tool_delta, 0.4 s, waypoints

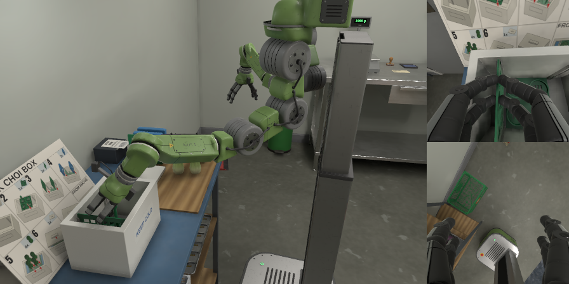R 152 572 1721, -7 99 13, 93 1 37, 126, tips 18 -74 147, 18 74 147, -18 74 147, -18 -74 147. L -332 589 758, -61 79 -1, 17 14 97, 0, tips 18 7 146, 18 -6 146, -18 -8 146, -18 8 146. Base. Camera 759, 0 44 90, 100 1 0

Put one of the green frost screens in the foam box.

R500500500i500500500m500500500 L499500502500500500500t500503500i500498500m500500499r500501500 B500500500
